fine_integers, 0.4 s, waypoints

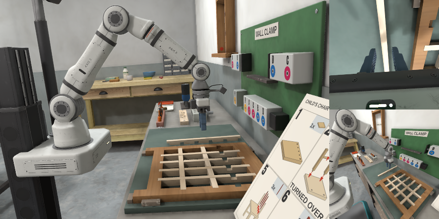R 609 23 88, 0 0 -100, 7 -100 0, 33. Camera 548 -1002 383, -9 97 -21, 99 7 -8
60917,2296,8801,31395,1123,47,3293

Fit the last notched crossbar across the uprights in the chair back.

60867,2309,3227,31405,1102,68,3293
